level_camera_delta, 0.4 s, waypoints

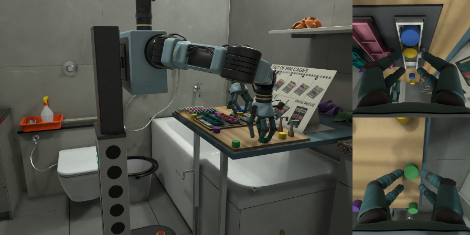R 319 341 1009, -1 100 0, 33 0 -94, 32, tips 19 -24 131, 19 24 131, -19 24 131, -19 -24 131. L 319 313 1326, 13 91 -40, 95 0 32, 40, tips 19 28 131, 19 -29 131, -19 -21 130, -19 21 130. Base. Camera 380, 0 26 97, 100 0 0

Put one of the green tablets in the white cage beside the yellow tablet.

R500493521501486499476t500512497i500481494m500482494r500517494 L501478528507541501501t500501500i500500500m500494501r500507501 B500500500
